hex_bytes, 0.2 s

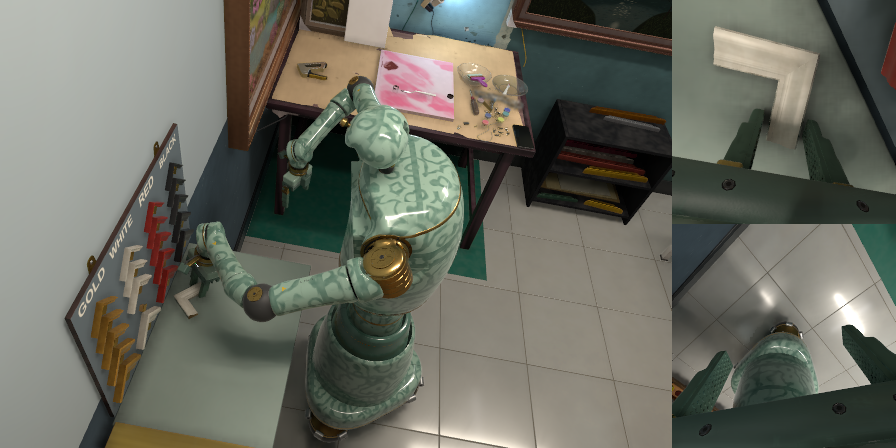R 27 1397 1377, 0 100 -1, 56 0 83, 110. L -243 1373 934, -21 96 -16, -63 0 77, 40. Base. Camera 1389, 9 74 67, 99 -12 0

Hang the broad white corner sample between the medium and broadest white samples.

800800800800800800000800800800800800800FFC800800800
